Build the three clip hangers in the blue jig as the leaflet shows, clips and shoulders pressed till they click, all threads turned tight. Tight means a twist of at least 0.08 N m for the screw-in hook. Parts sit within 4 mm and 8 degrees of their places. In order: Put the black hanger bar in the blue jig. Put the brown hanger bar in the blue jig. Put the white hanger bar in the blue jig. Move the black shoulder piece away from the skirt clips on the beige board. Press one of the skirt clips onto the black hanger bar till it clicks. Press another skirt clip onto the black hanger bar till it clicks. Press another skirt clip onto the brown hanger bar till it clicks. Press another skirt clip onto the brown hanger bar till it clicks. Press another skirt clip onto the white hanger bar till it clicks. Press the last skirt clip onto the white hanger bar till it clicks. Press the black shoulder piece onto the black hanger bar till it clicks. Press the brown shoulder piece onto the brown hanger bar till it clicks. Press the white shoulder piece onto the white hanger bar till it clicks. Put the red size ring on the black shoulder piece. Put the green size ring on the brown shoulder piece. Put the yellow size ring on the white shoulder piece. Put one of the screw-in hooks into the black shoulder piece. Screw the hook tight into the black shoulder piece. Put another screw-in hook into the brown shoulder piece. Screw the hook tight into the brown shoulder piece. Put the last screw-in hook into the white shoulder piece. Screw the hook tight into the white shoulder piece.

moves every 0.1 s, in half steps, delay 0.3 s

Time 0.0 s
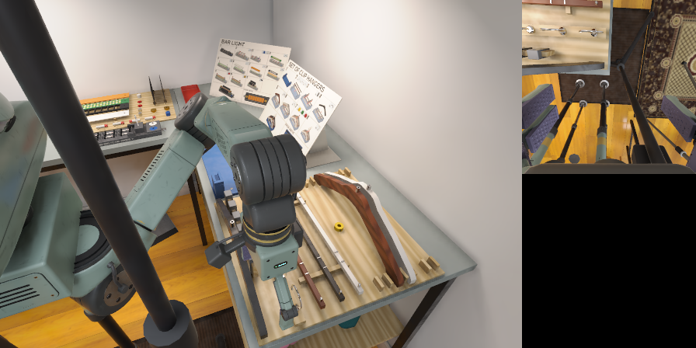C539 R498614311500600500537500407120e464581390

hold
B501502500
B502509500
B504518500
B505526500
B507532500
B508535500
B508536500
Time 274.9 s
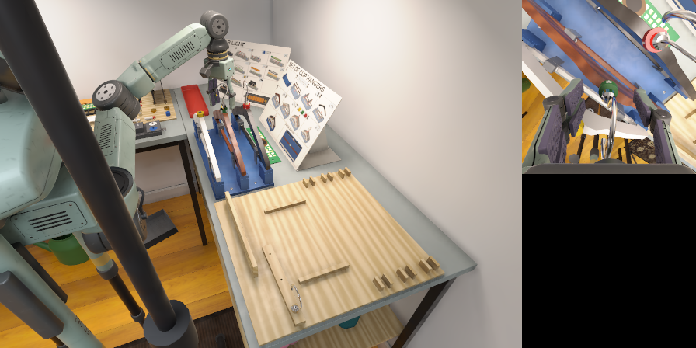C539 R462614484500600500593500464062e395590437

R500500500500400500500
R500500500500398500500e500494497
R500500500500398500500
R500500500500402500500e500500500
R500500500500400500500
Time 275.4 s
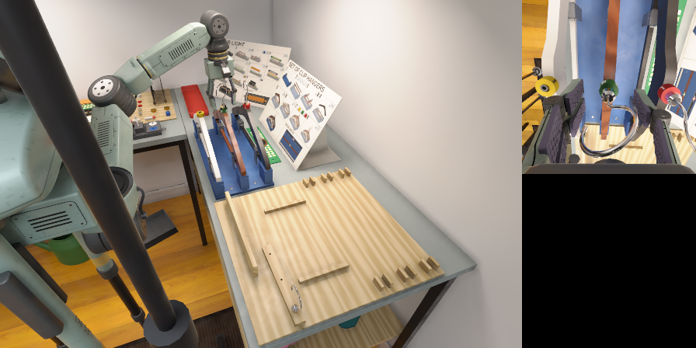C539 R462614484500600500582500557062e394586435

R500500500500402500500e500506503
R500500500500400500500
R500500500500400500500e500500500
R500500500500398500500
R500500500500398500474e500502500
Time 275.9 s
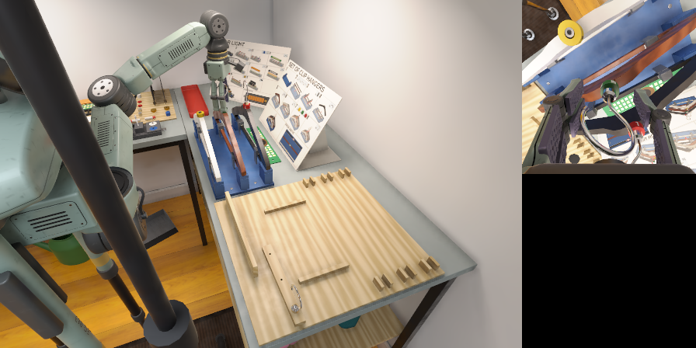C539 R462614484500600500502500600062e394586435

R500500500500400500500e500506503
R500500500500408500500
R500500500502442501500e500500500
hold
R500500500500498500500
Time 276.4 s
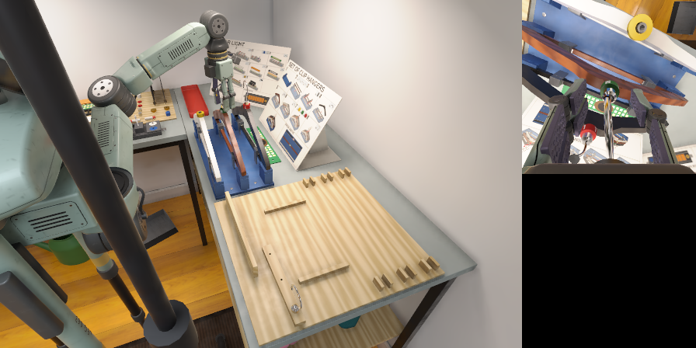C539 R462614484500600500421500561047e394586435

R500500500500500500464
hold
hold
hold
hold
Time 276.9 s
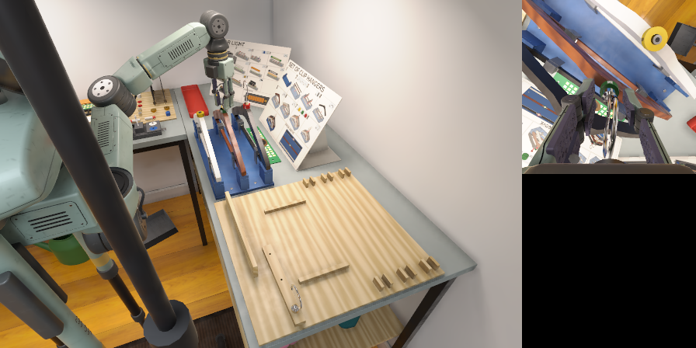C539 R462614484500600500415500553029e394587435

hold
hold
hold
hold
hold
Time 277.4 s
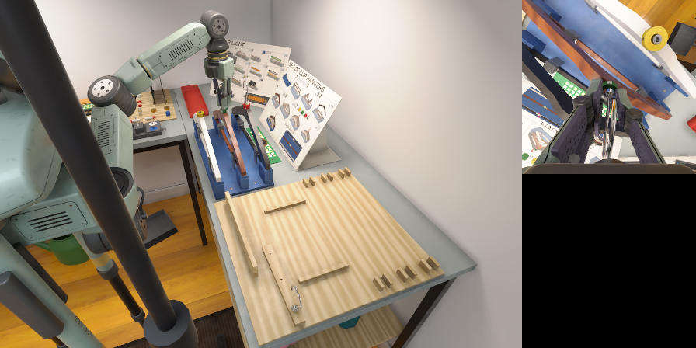C539 R462614484500600500415500553016e394587435

R500500500500508500500
R500500500500542500500
R500500500500580500500
R500500500500596500500
R500500500500600500500e500498500
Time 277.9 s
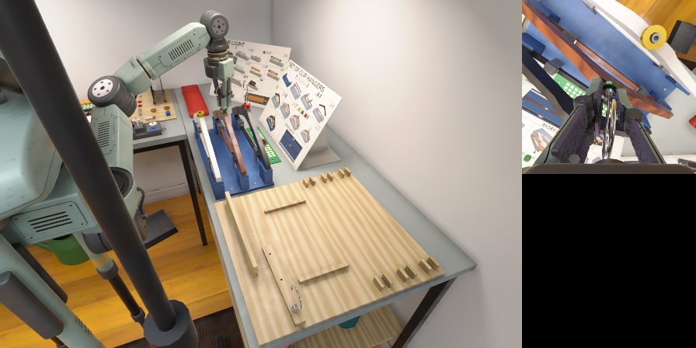C539 R462614484500600500424500565016e394587435

R500500500500600500500e500492497
R500500500500600500500
R500500500500600500500e503504503
R500500500500602500500e500490497
R500500500500600500500
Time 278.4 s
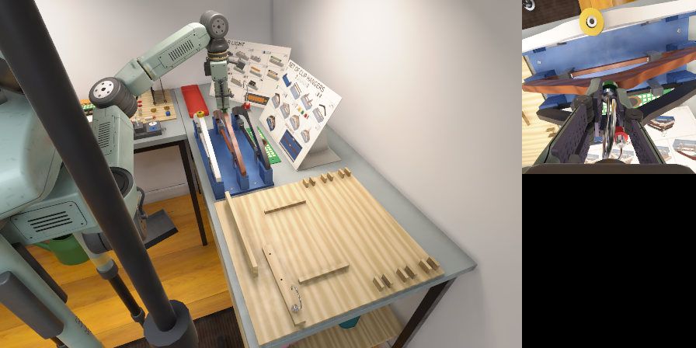C539 R462614484500600500507500600016e394589436

R500500500500600500500
R500500500500600500500e501498498
R500500500500600500500e499490494
R500500500500602500500
R500500500500602500500
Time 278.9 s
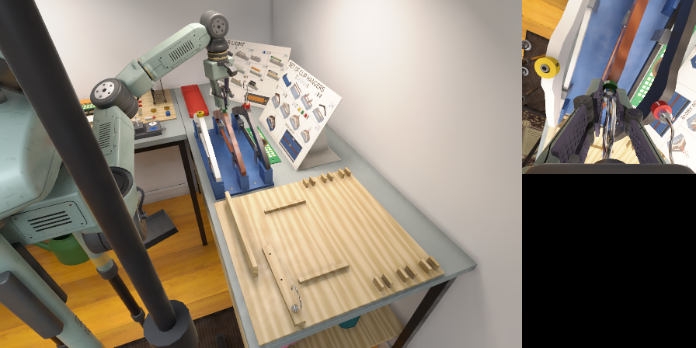C539 R462614484500600499585500552016e395588436

R500500500500602500500e498498499
R500500500500600500500e497490495
R500500500500602500500
R500500500500594500500
R500500500500558500500
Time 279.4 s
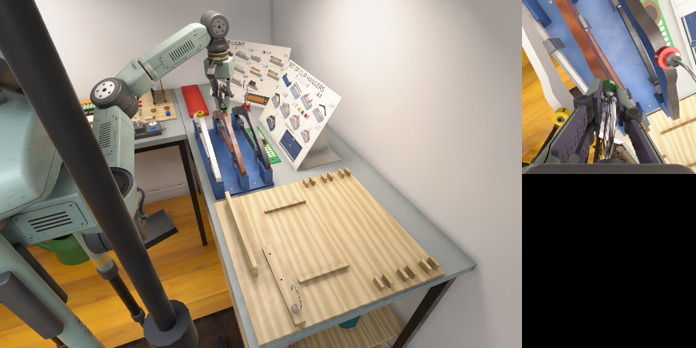C539 R462614484500600500592500460016e395588436

R500500500500520500500
hold
hold
R500500500500498500534
hold
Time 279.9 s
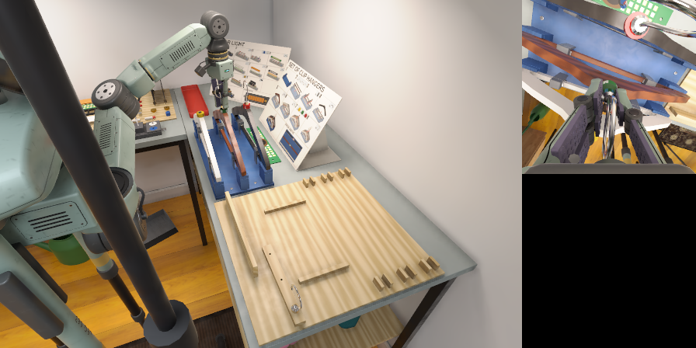C539 R462614484499600500564500423016e395590437

hold
hold
hold
hold
hold
